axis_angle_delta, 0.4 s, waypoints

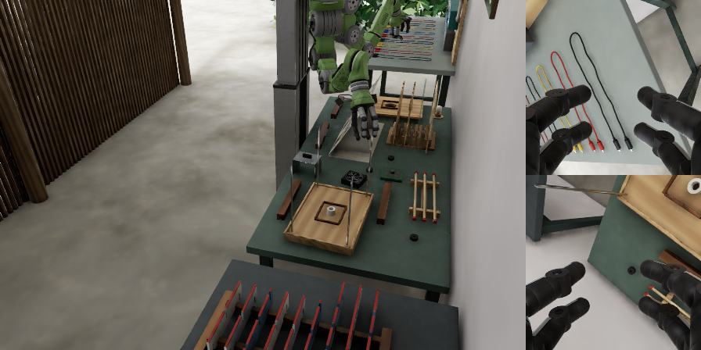R 327 -665 353, 27 -51 -82, -38 72 -57, 46, tips 18 -31 146, 18 31 147, -18 31 147, -18 -31 147. L 340 645 337, 26 48 -84, -45 -71 -54, 39, tips 18 28 147, 18 -27 147, -18 -27 147, -18 28 147. Base. Camera 472 -2083 1085, -29 79 -54, 95 32 -4

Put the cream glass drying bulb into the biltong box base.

right position: 0.0 -0.1 0.0; gripper: 4.6; index: 0.0 0.0 0.0; middle: 0.0 0.0 0.0; ring: 0.0 0.0 0.0
left position: 5.3 -6.9 -5.0; rotation: -0.22 0.61 -0.76 13.9; gripper: 2.9; thumb: 0.0 -0.7 -0.1; index: 0.0 0.8 -0.2; middle: 0.0 0.8 -0.2; ring: 0.0 -0.8 -0.2
base: 0.0 0.1 0.0
